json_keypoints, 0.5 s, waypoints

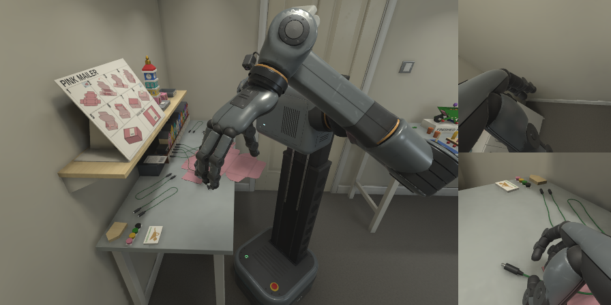R 294 -299 42, 2 47 -88, 98 -19 -7, 11, tips 17 27 107, 26 65 109, 6 44 75, -13 40 67. L 557 240 523, 0 0 -100, -100 0 0, 96, tips 17 13 122, 29 -106 123, 6 -107 125, -18 -107 121. Base. Camera 769 509 743, -53 -68 -51, -79 61 0
{"right": {"points": [291.0, -354.9, 148.3, 278.8, -296.1, 43.2, 309.1, -302.0, 41.0], "thumb": [16.9, 27.1, 107.5], "index": [25.6, 65.4, 108.7], "middle": [5.6, 43.6, 74.7], "ring": [-13.1, 40.3, 66.9]}, "left": {"points": [557.3, 240.1, 643.0, 499.3, 240.3, 523.0, 615.3, 240.3, 523.1], "thumb": [16.9, 12.6, 122.0], "index": [29.1, -106.0, 123.5], "middle": [5.6, -106.9, 124.6], "ring": [-18.0, -107.0, 121.0]}, "base": [0.0, 0.0, 0.000]}

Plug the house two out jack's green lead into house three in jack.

{"right": {"points": [302.4, -326.2, 105.3, 292.0, -267.0, 0.3, 322.2, -273.8, -1.9], "thumb": [17.0, 26.9, 107.5], "index": [25.3, 65.1, 108.8], "middle": [5.6, 43.6, 74.1], "ring": [-13.3, 40.3, 67.0]}, "left": {"points": [556.8, 240.3, 643.1, 498.9, 240.4, 523.1, 614.9, 240.4, 523.2]}}
